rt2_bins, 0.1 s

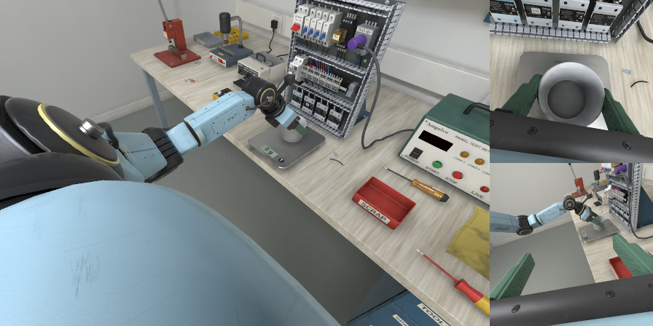R 409 -68 336, 8 97 -24, 99 -9 -6, 110. L 583 420 72, 67 -13 -73, -19 -98 0, 79. Camera 72 61 535, 44 52 -73, 76 -64 0

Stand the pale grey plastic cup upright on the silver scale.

0 128 128 128 128 128 128 0 128 128 126 129 127 128 77
